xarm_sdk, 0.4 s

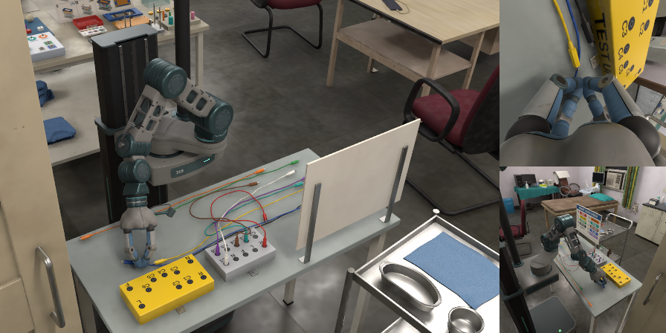R 415 -313 21, 52 -28 -80, 17 -89 42, 0, tips 0 -9 158, 9 0 158, 0 9 159, -9 0 158. Base. Camera 1520 -892 1289, -60 53 -60, 63 77 5
arm.set_servo_cartesian([415.0, -312.8, 21.4, 152.3, -24.7, 23.0])
arm.set_gripper_position(0)
arm.move_thumb(0.0, -8.8, 157.6)
arm.move_index(9.5, 0.0, 157.7)
arm.move_middle(0.0, 8.8, 158.6)
arm.move_ring(-8.8, 0.0, 158.5)
base.move(0.0, 0.0, 0.0)

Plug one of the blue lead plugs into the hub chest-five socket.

arm.set_servo_cartesian([407.2, -308.0, 56.3, 152.7, -24.6, 22.9])
arm.set_gripper_position(115)
arm.move_thumb(0.0, -24.0, 157.0)
arm.move_index(23.6, 0.0, 157.3)
arm.move_middle(0.0, 23.9, 157.5)
arm.move_ring(-24.1, 0.0, 157.4)
